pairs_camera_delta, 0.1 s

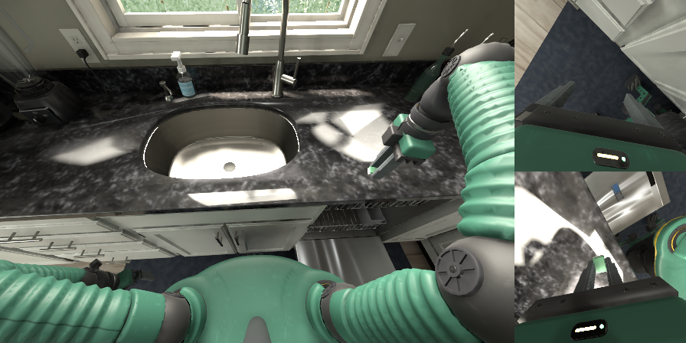R 334 -5 478, -1 57 82, -26 79 -55, 24. L -480 453 675, 1 58 81, 86 -42 30, 110. Base. Camera 1364, 0 -58 -82

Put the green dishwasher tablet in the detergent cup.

R: position x=+43 y=+44 z=-33 rotation rx=-0.6 ry=-5.0 rz=-7.2 grip=-5 | L: position x=+0 y=+0 z=+0 | base forward=+0 left=+0 turn_left=+0.0
